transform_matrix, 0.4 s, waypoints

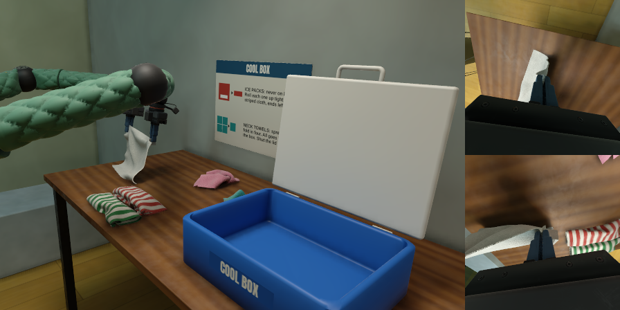R 830 -130 176, -17 2 -99, -16 -99 0, 3. L 861 99 177, -21 3 -98, 96 -15 -21, 3. Camera -76 -1317 525, 74 61 -27, 64 -77 3
right matrix: 0.973 -0.159 -0.170 0.830 -0.157 -0.987 0.025 -0.130 -0.171 0.002 -0.985 0.176; gripper: 0.003
left matrix: 0.157 0.965 -0.212 0.861 0.988 -0.153 0.032 0.099 -0.001 -0.215 -0.977 0.177; gripper: 0.003

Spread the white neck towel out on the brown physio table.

right matrix: 0.977 -0.157 -0.146 0.786 -0.155 -0.988 0.021 -0.124 -0.147 0.002 -0.989 0.243; gripper: 0.000
left matrix: 0.157 0.971 -0.181 0.817 0.988 -0.155 0.026 0.106 -0.002 -0.183 -0.983 0.243; gripper: 0.001
